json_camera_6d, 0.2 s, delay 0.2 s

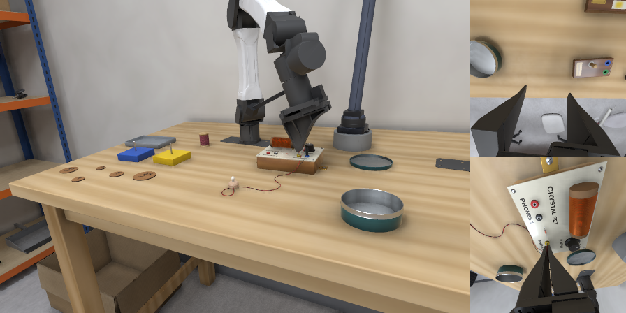R 144 -23 683, 37 92 13, 46 -30 83, 3. L 344 19 335, 7 94 32, 78 15 -61, 75. Camera 1077, -7 -95 -31
{"right": {"position": [0.144, -0.023, 0.683], "rotation": [-0.807, 0.245, 0.537, 0.464, -0.301, 0.833], "gripper": 0.003}, "left": {"position": [0.344, 0.019, 0.335], "rotation": [0.626, -0.293, 0.723, 0.777, 0.153, -0.611], "gripper": 0.075}}

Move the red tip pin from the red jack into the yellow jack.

{"right": {"position": [0.145, -0.018, 0.684], "rotation": [-0.805, 0.242, 0.542, 0.468, -0.302, 0.830], "gripper": 0.000}, "left": {"position": [0.344, 0.019, 0.335], "rotation": [0.626, -0.293, 0.722, 0.776, 0.153, -0.611], "gripper": 0.075}}
